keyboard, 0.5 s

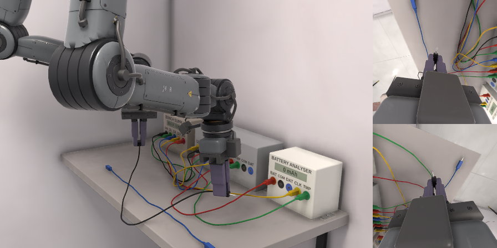R 80 376 888, 9 99 -5, -47 0 -88, 10. L -130 350 1170, -2 99 10, 98 0 19, 10. Base. Camera 476, 0 25 97, 100 -1 0

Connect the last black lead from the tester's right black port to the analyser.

R> d58 f1 w57 q33 x10 L> d132 f1 s40 e35 x10
